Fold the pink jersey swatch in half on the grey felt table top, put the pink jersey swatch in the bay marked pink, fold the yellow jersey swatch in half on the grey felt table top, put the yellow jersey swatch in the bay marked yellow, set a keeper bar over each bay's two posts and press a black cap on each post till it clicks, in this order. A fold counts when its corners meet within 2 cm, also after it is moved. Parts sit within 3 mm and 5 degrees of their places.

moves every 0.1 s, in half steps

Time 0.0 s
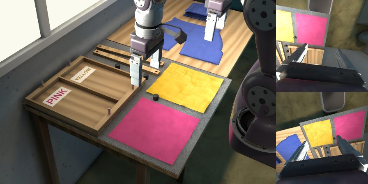C539 R574640496500600499447500415094e603524470 L515639434501600500448500415094e547531399

R500498498 L500498498
R500504498 L500504498
R502518499e500518502 L502518499e500518500
R502534499e500536500 L502534499e500536500
R502544499e500546500 L502544499e500544500
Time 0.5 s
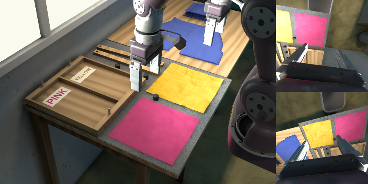C539 R574645496501600499447500415094e603528470 L515645434501600499448500415094e547535399

R500544498e498544501 L500544498e498544501
R500538498e500540498 L500538498e500542498
R500524498e506530493 L500524498e503530495
hold
R503498497
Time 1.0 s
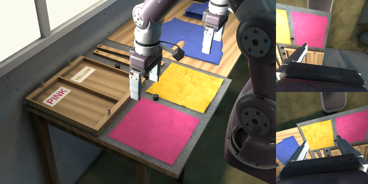C539 R574652496500600499447500415094e603537469 L515651434501600500448500415094e547544399

hold
hold
hold
R494514507500506500495 L524514510500506500495
R488528515500512502486 L548528523500512502486
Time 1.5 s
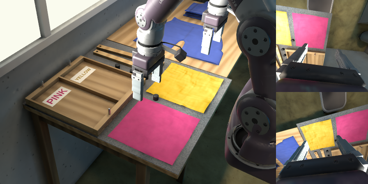C539 R573654497501600499445500416082e602538471 L518654435501600499445500416080e548544400

R483542525500518502500 L567542536500518502500
R480550528500522502490 L578550543500522502490
R478554529500524502500 L585556547500524500500
R476554531500524502491 L589556548500524500491
R476554531500524502500 L589556548502526500500
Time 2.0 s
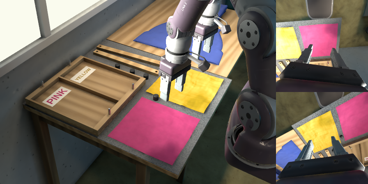C539 R567668505499600498429498429061e592547482 L538668447498600498429497429061e554551413

R476554529501524502491 L589556548502526500491
R476554529501524504500 L589556548500524500500
R474554530501524504491 L589556546500524500491
R476554531500524502500 L588558545502524500500
R476554529500524502491 L587556547502524500491
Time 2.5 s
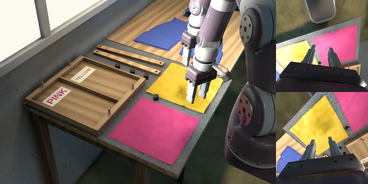C539 R560683514498600497415496447034e584561493 L561683460496600497416495447034e566563428

R476552529501524502500 L583554546500524500500
R477548525501522502497 L578548541500522500497
R482536520501518502500 L562538532502518499500
R488522514500512502500 L542526521502512499500
R493510504 L522512510
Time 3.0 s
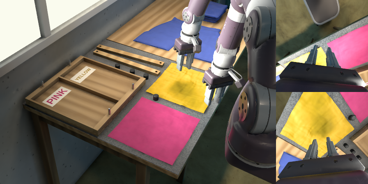C539 R556694520496600497408495461031e579572499 L577694469495600497408495461031e578575436

hold
R501498496502500500500
hold
L500500498500502500500
hold
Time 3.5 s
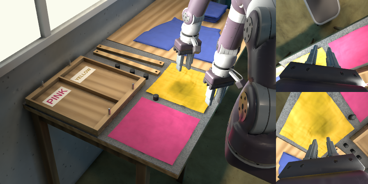C539 R556694520496600498408495461031e579572500 L577694469496600498408495461031e579575437

L500498498
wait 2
R500496498 L499498496
R501496496 L500496494
R501496496
hold
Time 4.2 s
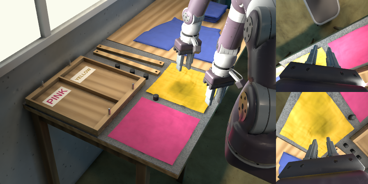C539 R556694519496600498408495461031e579572499 L577693469496600498408495461031e579575437

hold
B500500501
B499497507
B497492518
R500498498 B495486532
B494480544
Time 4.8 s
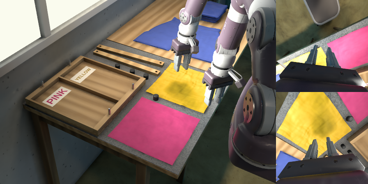C539 R552694518496600498410495456031e576572500 L576693469496600498410495457031e579575437

B493475555
B492471564
B491468571
B491466575
B490465577
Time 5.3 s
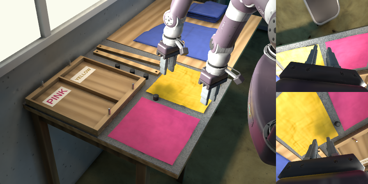C539 R537694512496600497423495436031e565572500 L572693470496600497423495437031e583575440

B490465576
B491467573
B492470568
B492473561
B493477551
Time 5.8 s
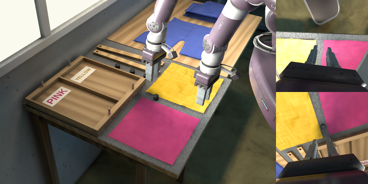C539 R523694502497600496442495419031e553572497 L568694470497600496442495419031e586575443

L502498499 B495482539
B497488527
B498495513
hold
hold
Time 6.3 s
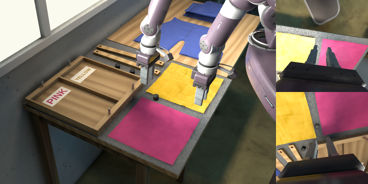C539 R519694497498600496449495414031e550572495 L566694470498600496449495414031e587575444

hold
hold
R497520497 L501520496
R494540490 L501542490
R491556485 L498558483
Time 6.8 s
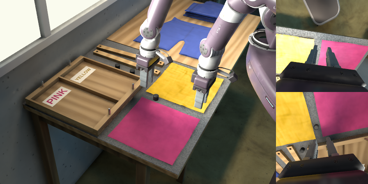C539 R519698497498600496449495414031e548576495 L567698469498600495449495414031e586578445

R489560485 L498562483
R491552487 L501552488
R496538493500500502500 L502538490
R499528496 L501528494
R501520496 L500522498
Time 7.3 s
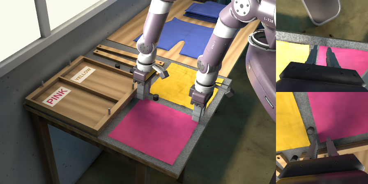C539 R516711494498600496449495414031e543588494 L566711466498600495449495414031e583589448

R502510499 L502512499
R502502499
hold
L500498498500498500500
hold
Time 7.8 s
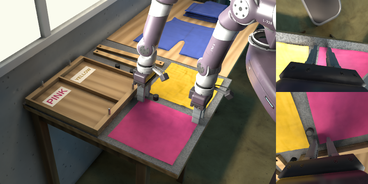C539 R517713494497600496449495414031e543589494 L566713466498600495449495414031e583590448

hold
hold
R500500498 L502500499
L502502499
R502500499
R502500499 L502502499
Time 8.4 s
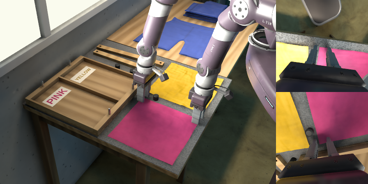C539 R516713494497600496449495414031e543589494 L566713466498600495450495414031e583591448

R502502499
L500502498
R500500498
hold
hold
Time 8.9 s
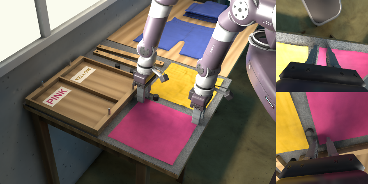C539 R517714494498600496449495414031e542590494 L566713466498600496450495414031e582591448

hold
L500500498
R502500500
R502502500
R502502499
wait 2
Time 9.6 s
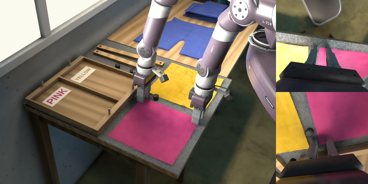C539 R516714494497600496449495414031e542591494 L566713466498600496450495414031e582591448

R500500494500500500491 L499502496500500502491
R496500491500500500483 L496502491500500502483
R495500488 L495502488
R495500488500500500494 L495500488500500500494
R497500489 L497500489
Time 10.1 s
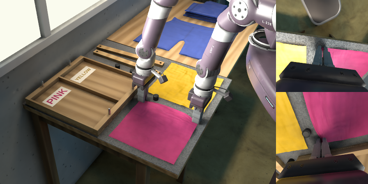C539 R515714492498600496449495414007e542591492 L565713464498600496450495414008e582591447

R496500491500500500495 L497502489500500500495
R496500491 L499500489
R498498491 L499500489
R500498494
R501496496 L501496496
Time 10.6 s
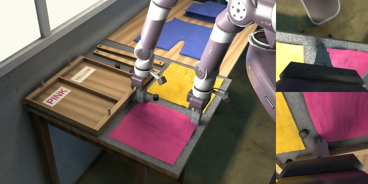C539 R515714491498600496449495414002e542591491 L564713463498600496450495414002e581591446

R499480496 L501482494
R498464493 L500466492
R494452484 L494454484
R491450477 L489450479
R491458479 L489458479
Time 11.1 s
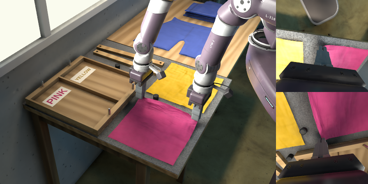C539 R513705488498600496449495414002e544584489 L563705460498600496450495414002e580582443

R492470483 L492470483
R496484491 L498484491
L501494496
hold
hold
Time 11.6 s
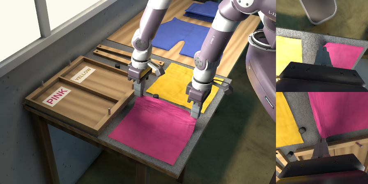C539 R512702486498600496449495414002e544581487 L561701458498600495450495414002e580579441

hold
R492480483502500499500 L494482484502500499500
R482462464507500498500 L484464465507500498500
R469454443 L472454441507500498500
R461456426504500499500 L462458422505500497500
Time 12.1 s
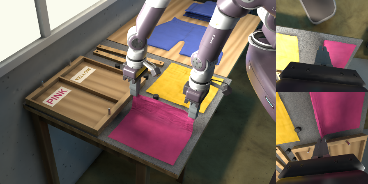C539 R507695477499600499449499414002e545578481 L557694449499600500450500414002e577573434

R453468416 L454470412
R451486411 L452488407
R451512411 L453512410
R453534418 L456534414498500501500
R460548430 L461548426
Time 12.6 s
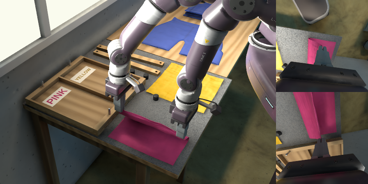C539 R494696455500600500449500414002e542587467 L545696426500600501450501414002e567571418

R468552440 L468554438
R475556452 L476556450
R480556464 L481556460
R486550476 L487550472
R490538481 L492538482
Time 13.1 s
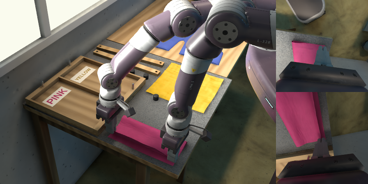C539 R488710444500600500449500414002e540607461 L539710415500600500450500414002e558584410

R496522491 L498520491
R500506498500500500513 L500506498500500502513
hold
hold
hold
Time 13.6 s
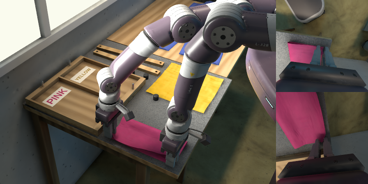C539 R488712444500600500449500414015e540611460 L538712415499600500450500414015e557587410

R500500498 L499500498
R495502488 L495502488
R489504479 L489506477
R488504474 L485504471
R486496474 L484494473
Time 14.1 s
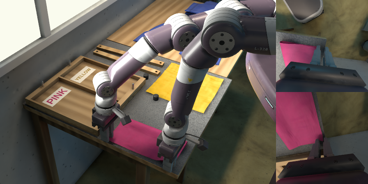C539 R485713439500600500449500414015e541617458 L536713410500600500450500414015e555588406

R493474486 L493472486
R505452503500500502506 L503454503500500500506
R523450531 L518452534498500500500
R539462556498500501506 L532462560498500501507
R551476573 L541476581498500501500
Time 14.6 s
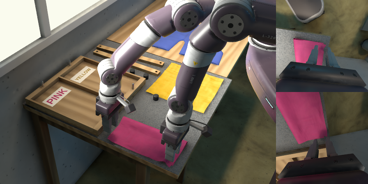C539 R489704446498600499449498414027e540602460 L539703417499600499450499414028e559580410

R555484582496500501507 L545488590498500501506
R555490582 L544492588498500501500
R551492575498500500500 L541492581
R541494556 L534494562498500500500
R528496536500500500500 L525496541
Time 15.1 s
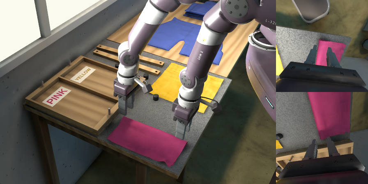C539 R501702464498600496449496414034e542587472 L549701437498600496449495414034e569578426

R514498518 L513498520
R505498505500500500503 L505500505502500500503
hold
R502498499
hold
R502498499
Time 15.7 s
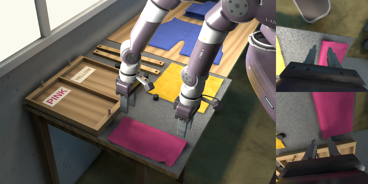C539 R502702466498600496449495414037e543586474 L550701439498600496450496414037e570578428

hold
hold
R496520493 L500520492
R492542490502500500500 L499540487
R491548487 L500546485
R492540490 L499540489
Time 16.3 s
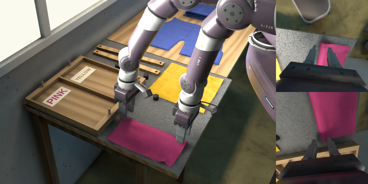C539 R501709464498600497450496414037e541593472 L549708437498600496449496414037e568584428

R497530495500500500500 L500532492
R500522498 L501524496
R502512499 L502512499
hold
L502502499
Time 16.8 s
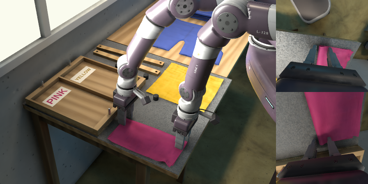C539 R500714464498600497450496414037e540598472 L549713436498600496449496414037e566589428

hold
R502500499500500500489 L502500499500500500489
R499500496 L499500496
R498500491500500500490 L498502491500500500490
R495500488 L497502489
